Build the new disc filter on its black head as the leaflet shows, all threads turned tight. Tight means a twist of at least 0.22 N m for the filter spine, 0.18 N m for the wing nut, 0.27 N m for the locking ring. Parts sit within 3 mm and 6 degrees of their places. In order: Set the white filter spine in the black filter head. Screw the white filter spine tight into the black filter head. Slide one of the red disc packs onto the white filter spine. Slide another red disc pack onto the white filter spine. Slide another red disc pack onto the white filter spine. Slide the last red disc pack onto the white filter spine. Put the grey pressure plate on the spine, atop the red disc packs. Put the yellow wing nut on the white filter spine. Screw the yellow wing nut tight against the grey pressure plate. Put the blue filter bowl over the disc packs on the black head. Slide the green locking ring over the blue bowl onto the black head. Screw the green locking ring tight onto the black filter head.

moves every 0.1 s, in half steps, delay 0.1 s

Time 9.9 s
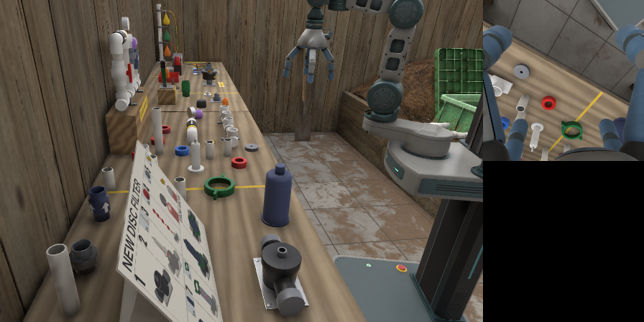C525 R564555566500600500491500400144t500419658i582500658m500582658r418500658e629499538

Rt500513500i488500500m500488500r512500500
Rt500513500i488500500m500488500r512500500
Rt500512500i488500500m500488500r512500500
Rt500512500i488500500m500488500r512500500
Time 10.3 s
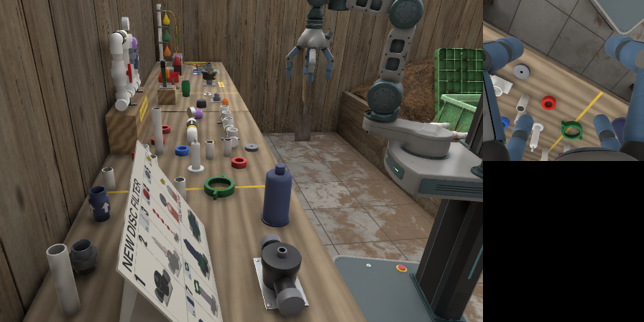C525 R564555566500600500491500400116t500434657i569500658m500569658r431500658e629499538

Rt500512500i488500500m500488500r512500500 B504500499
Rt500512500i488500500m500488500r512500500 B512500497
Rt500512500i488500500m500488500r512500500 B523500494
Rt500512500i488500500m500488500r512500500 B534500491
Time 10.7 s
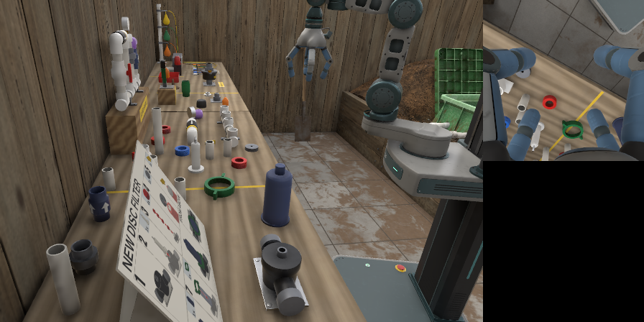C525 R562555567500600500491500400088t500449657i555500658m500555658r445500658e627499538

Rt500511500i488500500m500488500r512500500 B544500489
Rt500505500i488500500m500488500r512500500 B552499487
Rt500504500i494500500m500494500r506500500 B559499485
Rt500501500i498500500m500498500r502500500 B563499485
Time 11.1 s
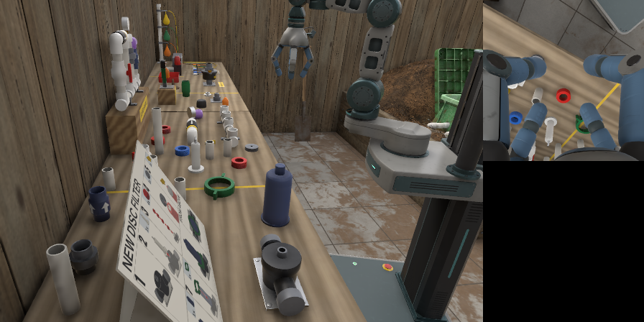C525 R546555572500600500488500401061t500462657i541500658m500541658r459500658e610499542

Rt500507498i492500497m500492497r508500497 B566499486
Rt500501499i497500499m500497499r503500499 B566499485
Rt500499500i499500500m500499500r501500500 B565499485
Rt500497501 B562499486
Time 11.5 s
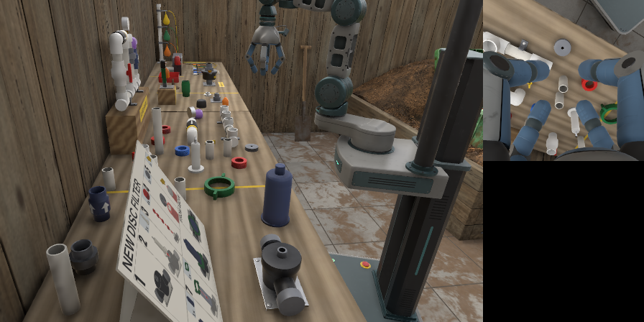C525 R520555581500600500483500401050t500466656i534500656m500534656r466500656e583499548

B557499487
B549499489
B541500491
B531500494
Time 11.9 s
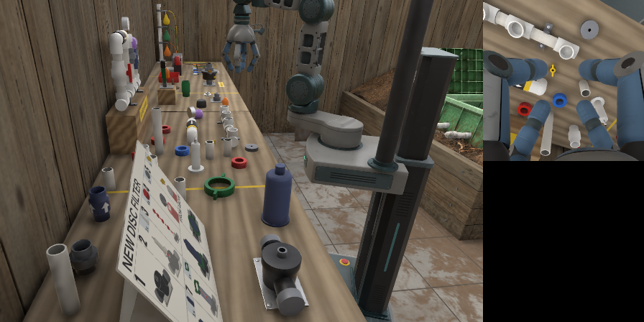C525 R498555591500600500479500402054t500463657i536500657m500536657r464500657e560499555

B521500495
hold
B503500504
B505500517
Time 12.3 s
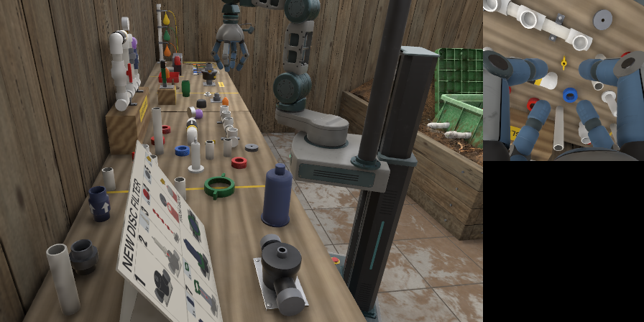C525 R489555594500600500478500403054t500463657i536500657m500536657r464500657e551499557

B510500532
R494502499 B514500546
R499498496 B517501557
B520501566
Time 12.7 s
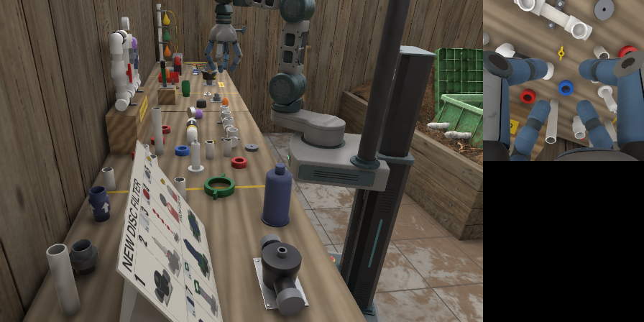C525 R481555586500600500486500401054t500463657i536500657m500536657r464500657e545499554

B522501571
R498500500 B523501574
B523502575
B522502573
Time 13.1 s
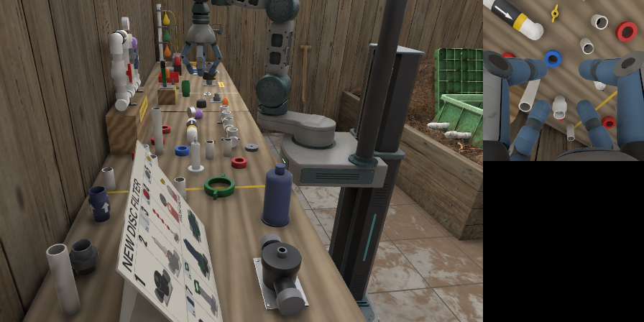C525 R462555562500600500506500400054t500463657i536500657m500536657r464500657e531499544

B521501567
B518501557
B515501548
B511501536
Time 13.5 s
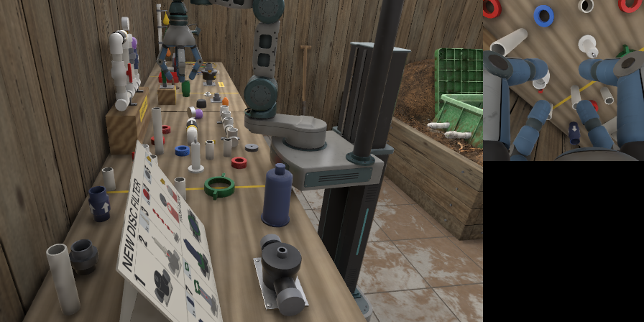C525 R448555536500600500526500404054t500463657i536500657m500536657r464500657e520499532

R501500502 B507500522
hold
R501500504
hold
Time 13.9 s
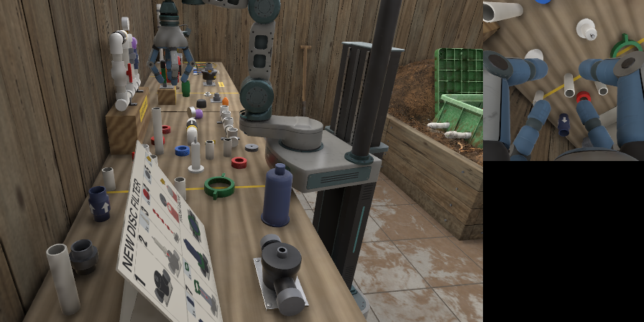C525 R445555525500600500534500406054t500463657i536500657m500536657r464500657e516499527

hold
hold
hold
hold
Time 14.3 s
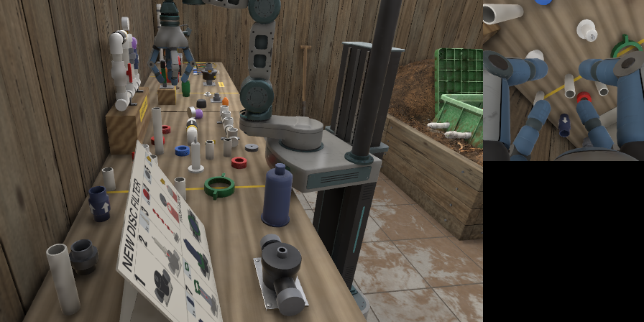C525 R445555526500600500533500406054t500463657i536500657m500536657r464500657e517499528

R500504500500498500500
R499514498500492500500
R497526495498486500500e498500516
R498540491498480500500e500500525
R500552492498474500500e501500529
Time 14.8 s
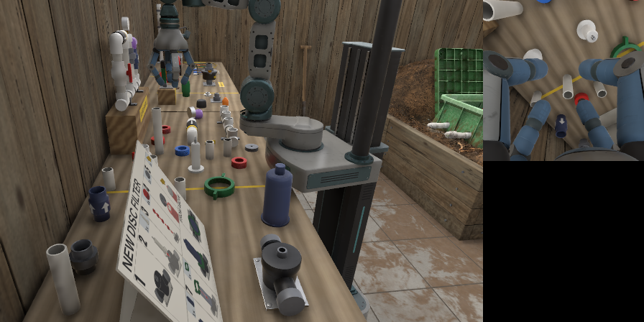C525 R445558525500600500538499408054t500463657i536500657m500536657r464500657e516499529

R505562489498468501500e502500532
R513570489498462501500e505500536
R523576491498460501500e509500539
R531578493498460500500e509500537
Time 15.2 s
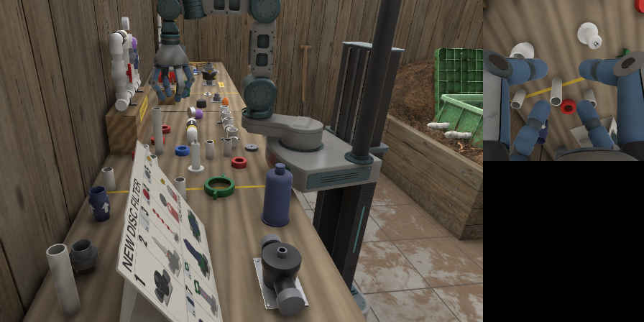C525 R446570523501600498558498418054t500463657i536500657m500536657r464500657e517499535

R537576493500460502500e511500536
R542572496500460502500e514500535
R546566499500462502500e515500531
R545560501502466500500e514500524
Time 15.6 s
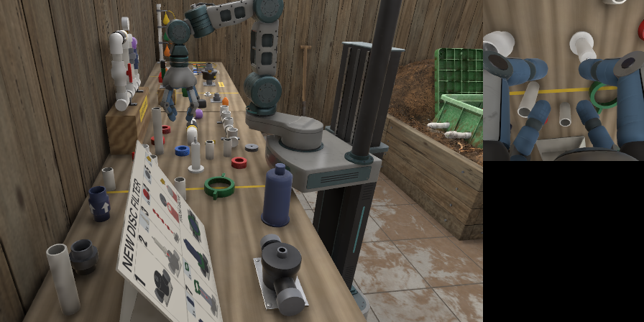C525 R453586522501600499579499439054t500463657i536500657m500536657r464500657e519499543

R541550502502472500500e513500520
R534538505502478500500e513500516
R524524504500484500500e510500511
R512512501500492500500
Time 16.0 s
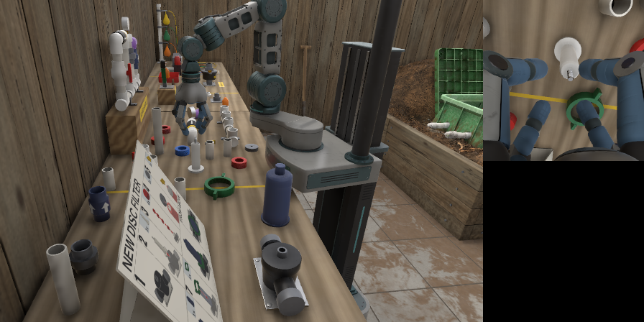C525 R462597522500600500590500457054t500463657i536500657m500536657r464500657e521499547

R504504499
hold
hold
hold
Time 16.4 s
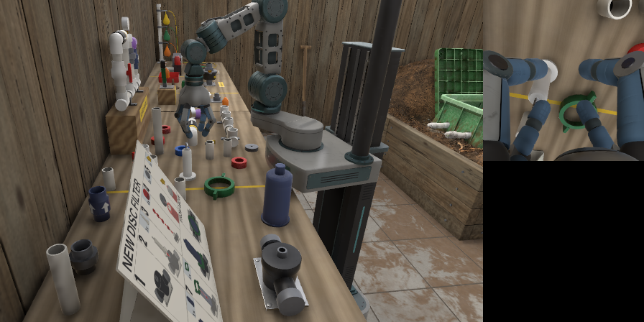C525 R463599523500600500592500460054t500463657i536500657m500536657r464500657e522499547

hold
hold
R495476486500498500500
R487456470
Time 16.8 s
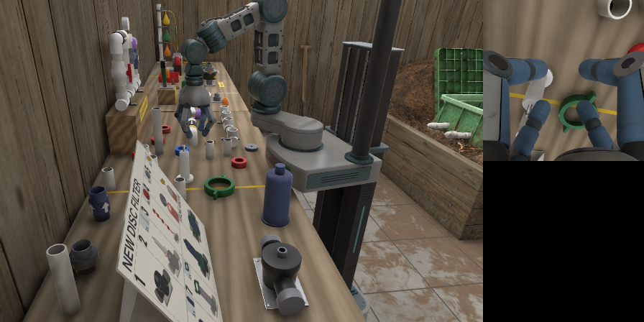C525 R463599523500600500592500460054t500463657i536500657m500536657r464500657e522499547

R481456452500500500500
R476474440500502500500
R473502435
R477524438
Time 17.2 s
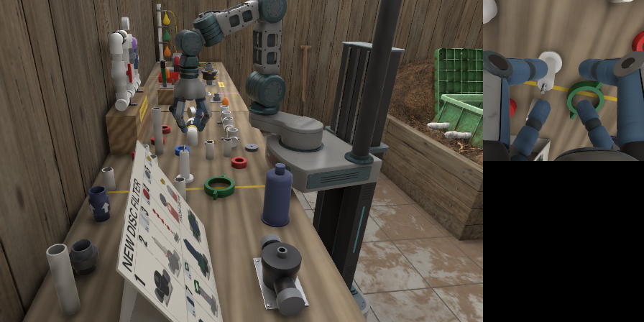C525 R460591514500600500592500460054t500463657i536500657m500536657r464500657e520499544

R484538457
R491538477
R498524493
R499508498
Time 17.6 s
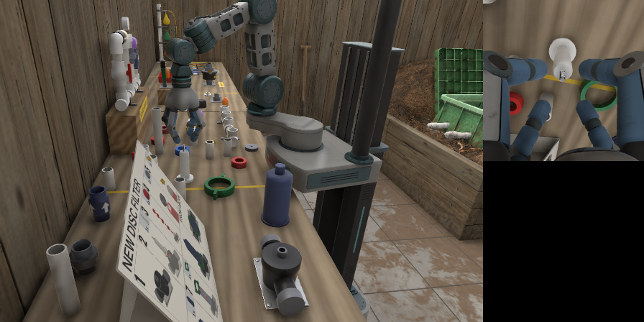C525 R456597504500600500592500460054t500463657i536500657m500536657r464500657e511500537

hold
hold
R502530500t500504500i496500500m500496500r504500500
R502562499
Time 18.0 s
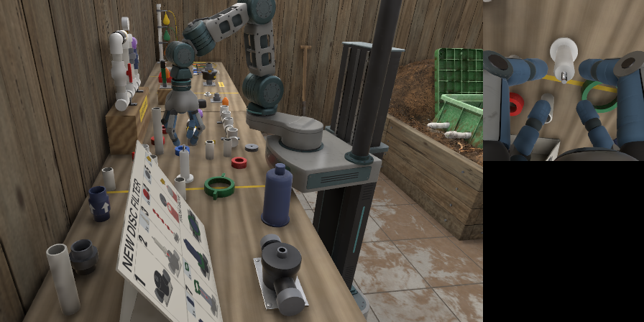C525 R456599504500600500592500460054t500463657i536500657m500536657r464500657e511500537

R500580498t500504500i496500500m500496500r504500500
R500578500t500504500i496500500m500496500r504500500
R502562500t500504500i496500500m500496500r504500500
R502540500t500504500i496500500m500496500r504500500
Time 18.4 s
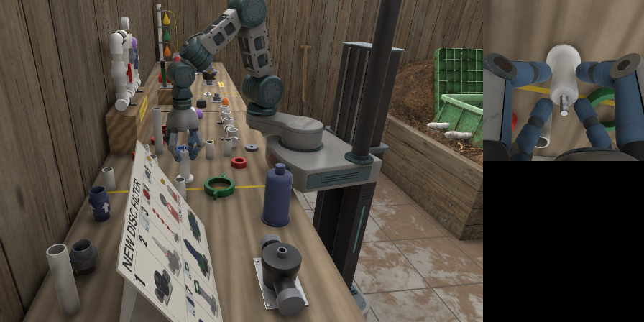C525 R456615504501600500592500460044t500469657i531500657m500531657r469500657e504502533

R500518500t500504500i496500500m500496500r504500500
R500506500t500504500i496500500m500496500r504500500
Rt500504500i496500500m500496500r504500500
R500500500t500504500i496500500m500496500r504500500
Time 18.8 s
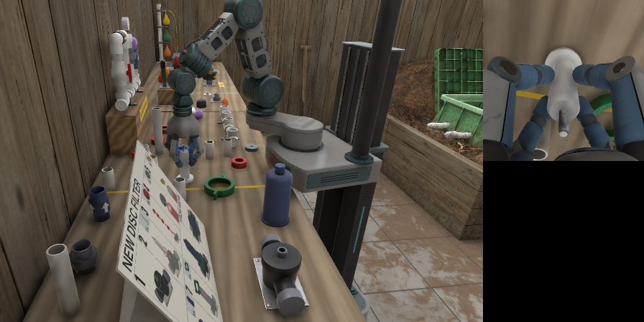C525 R456619504500600500592500460034t500474657i527500657m500527657r473500657e501503531

Rt500504500i496500500m500496500r504500500
Rt500505500i495500500m500496500r504500500
Rt500499500i501500500m500501500r504500500
Rt500503498i495500498m500496498r504500498
Rt500508496i488500494m500488494r511500494
R503492497500498500500t500509496i486500494m500486494r512500494
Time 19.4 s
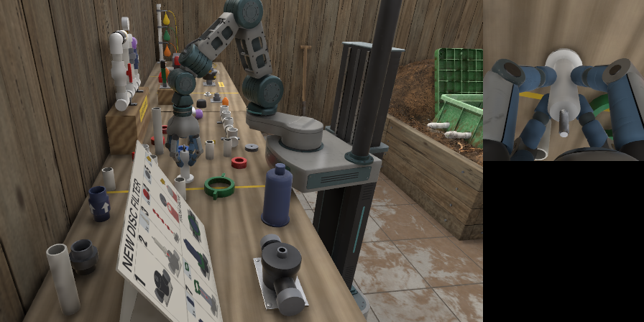C525 R456618504500600500592500460029t500476658i525500658m500524657r477500658e501503531

R506474491500496500500m500488495
R519460474500488500500
R536454447500476500500
R553450423500462500500t500509496i486500493m500487494r513500494
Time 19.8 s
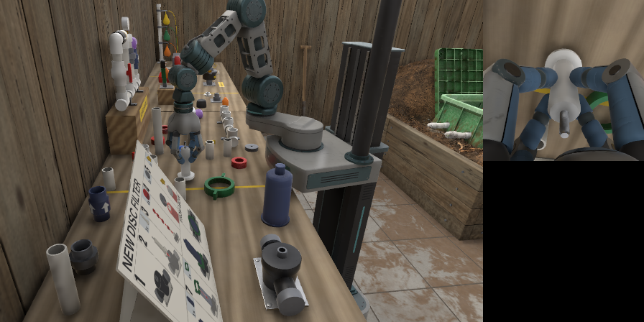C525 R458614502500600500593500463026t500478657i523500657m500523657r478500657e504502532

R563448407500450500500t500510496i484500493m500485493r515500493
R567448397500444500500t500511495i482500491m500483492r516500492
R568450394500442498500
R571454392500442498500
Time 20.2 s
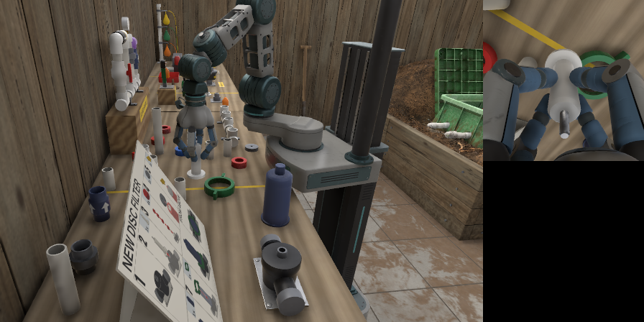C525 R470603484499600500600501495026t500478657i523500657m500522657r478500657e511500530

R569460392500442500500
R569466390500444500500
R568472387500446498500
R568478385499448498500
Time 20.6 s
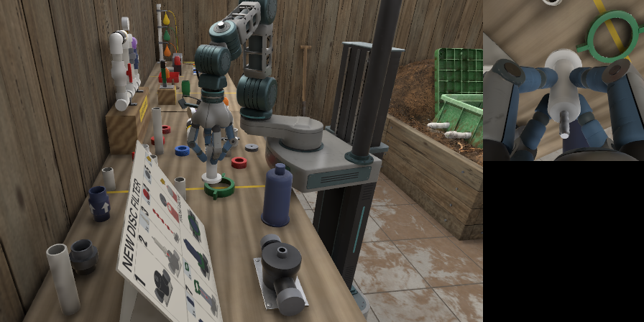C525 R484595461499600500593501536026t500478657i523500657m500522657r478500657e512500521

R567482383498452500500
R567488383500456500500
R567492383500458500500
R567496383498462500500
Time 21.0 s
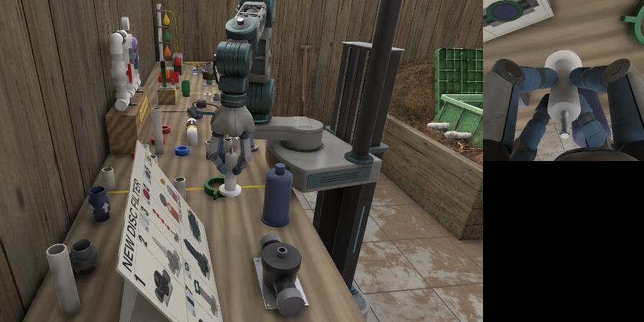C525 R499591437500600500575500566026t500478657i523500657m500522657r478500657e511501503

R568496385498464500500e515526401
R569498383498466500500
R568500385498468500500
R566502389498474500500
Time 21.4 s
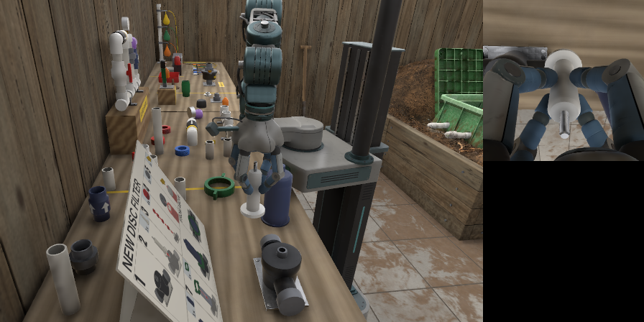C525 R513590413500600501555500584026t500478657i523500657m500522657r478500657e514506482

R559504399498480500500
R544508425498488500500
R526514455498494500500
R511514480
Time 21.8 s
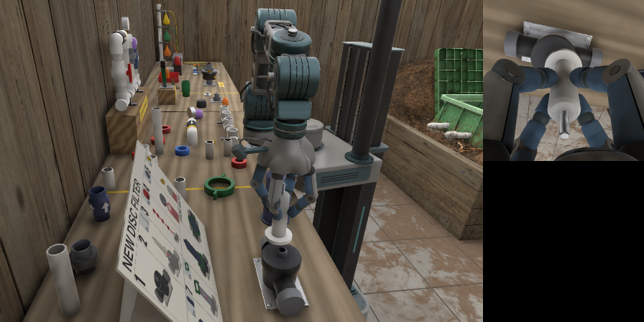C525 R525591392500600501541499591026t500478657i523500657m500522657r478500657e520513463

hold
hold
hold
hold
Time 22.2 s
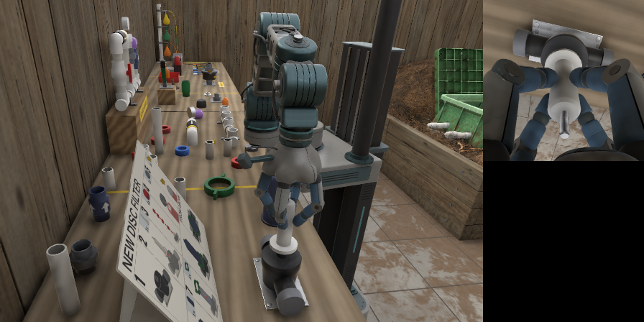C525 R526593390500600500540500592026t500478657i523500657m500522657r478500657e521514460

R500510502
R500522502
R500528502
R498524500
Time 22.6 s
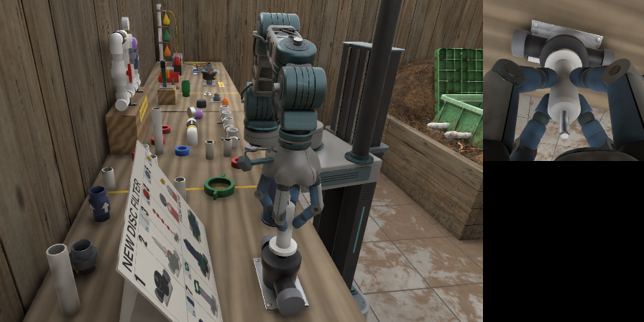C525 R526595390500600500540500592026t500478657i523500657m500522657r478500657e521514460

hold
R500504500
R500500500500500502500
hold
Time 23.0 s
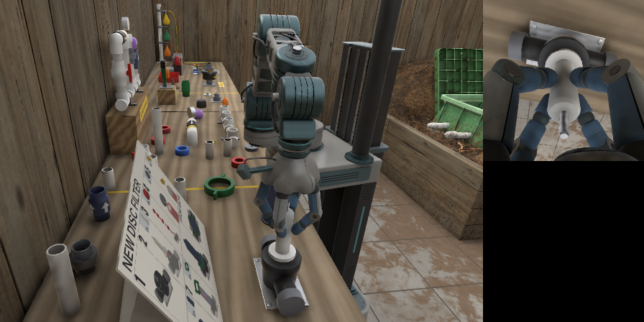C525 R526598390500600500540500592026t500478657i523500657m500522657r478500657e521515460

hold
hold
R500500500500526500500
R500500500500554500500
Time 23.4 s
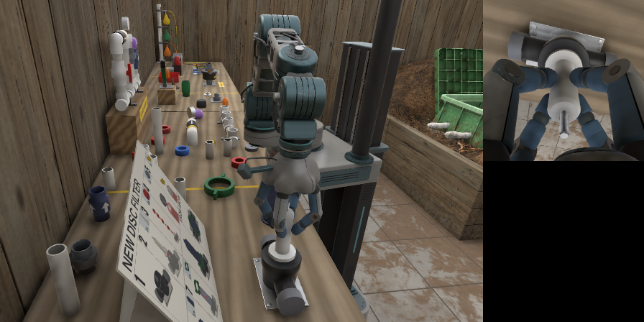C525 R526598390500600500540500592026t500478657i523500657m500522657r478500657e522515460

R500500500500582500500
R500500500500600500500
R500500502500608500500
R500500502500608500500
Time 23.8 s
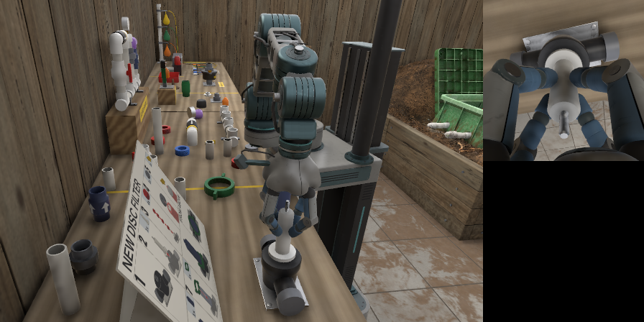C525 R526599390500600500581500559026t500478657i523500657m500522657r478500657e522514459

R500500502500610500500e500500502
R500500502500610500500
R500500502500610500500
R500500502500610500500
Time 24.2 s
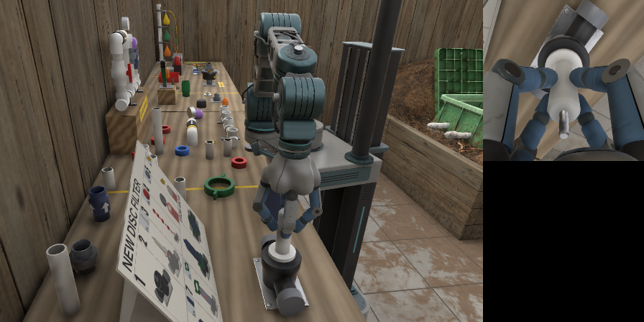C525 R526599390500600500599500485026t500478657i523500657m500522657r478500657e522514459

R501500502500610500500
R502500500500610500500
R502500500500608500500
R502500500500608500500
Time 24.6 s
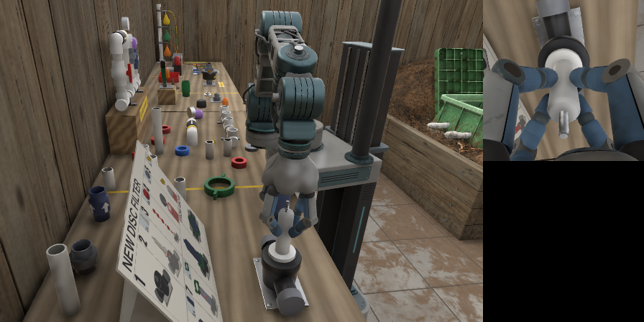C525 R526599390500600500559500419026t500478657i523500657m500522657r478500657e522513459

R502500500500610500500
R502500500500610500500e500502500
R502500500500610500500
R502500500498610500500
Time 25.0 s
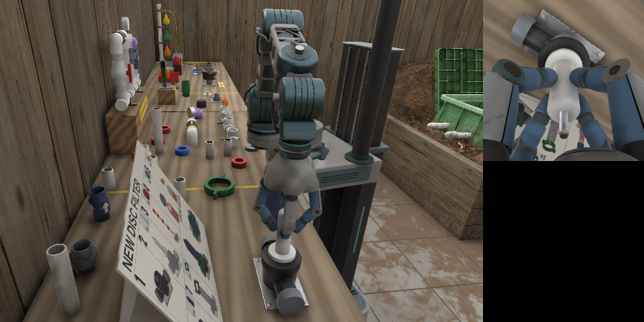C525 R526599390500600500485500401026t500478657i523500657m500522657r478500657e523512459

R502500500500610500500
R502500500500608500500
R502500499500608500500
R502500499498610500500
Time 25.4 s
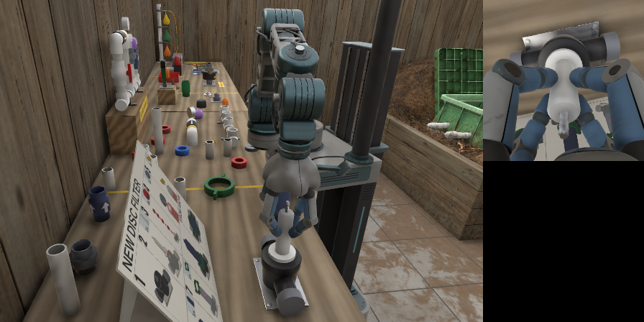C525 R526599390500600500420500440026t500478657i523500657m500522657r478500657e523512458

R500500498498610500500
R500500498500610500500
R500500498500610500500
R500500498498610500500
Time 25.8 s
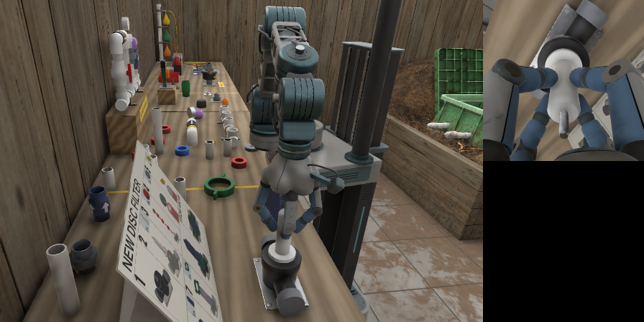C525 R526599390500600500401500514026t500478657i523500657m500522657r478500657e524511458

R500500498498610500500e500500500
R500500498500606500500
R500500498500592500500
R500500500500572500500
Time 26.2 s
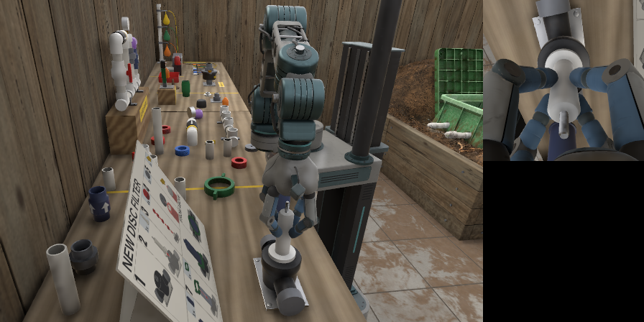C525 R526599390500600500439500580026t500478657i523500657m500522657r478500657e525510458

R500500500500542500500t500510496m501483492r517500492
hold
Rm501483492
Rm501483492
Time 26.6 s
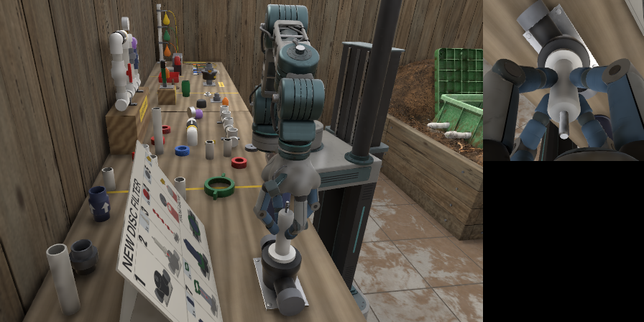C525 R526599390500600500470500595026t500478657i523500657m500522657r478500657e525510458

Rm501483492
Rt500505498i491500496m501491496r509500496
Rt500499500i500500501m500501500r499500500
R500500500500496500500t500498500i502500500m500502500r498500500
R500500500500492500500t500497500i503500500m500503500r497500500
R500500500500476500500
R500500500500454500500
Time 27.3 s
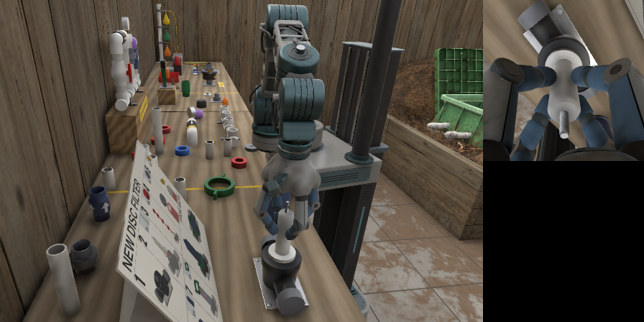C525 R526599390500600500467500594030t500476657i525500657m500525657r476500657e525510458

R500500500500426500500t500499500m500501500r498500500
R500500500500404500500t500498500i501500500m500501500
R500500500500390500500m500502500r498500500
R500500500500384500500i501500500
